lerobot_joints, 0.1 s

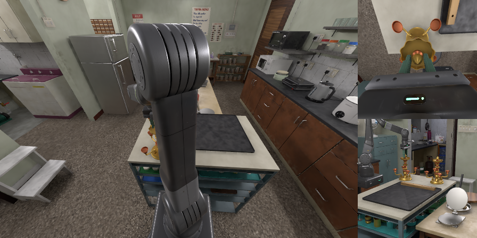R joints -35 16 95 0 69 -148, 415 169 235, 0 0 -100, 6 -100 0, 33. Torso joints 505. Base. Camera -83 7 679, 79 6 -61, 7 -100 0
{"j1.pos": -35.0, "j2.pos": 15.7, "j3.pos": 95.1, "j4.pos": -0.2, "j5.pos": 69.3, "j6.pos": -148.1, "grip.pos": 30, "t1.pos": 504.9, "forward.pos": 0.0, "left.pos": 0.0, "turn_left.pos": 0.0}

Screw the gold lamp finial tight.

{"j1.pos": -35.2, "j2.pos": 15.6, "j3.pos": 95.1, "j4.pos": -0.2, "j5.pos": 69.3, "j6.pos": -165.5, "grip.pos": 0, "t1.pos": 504.8, "forward.pos": 0.0, "left.pos": 0.0, "turn_left.pos": 0.0}
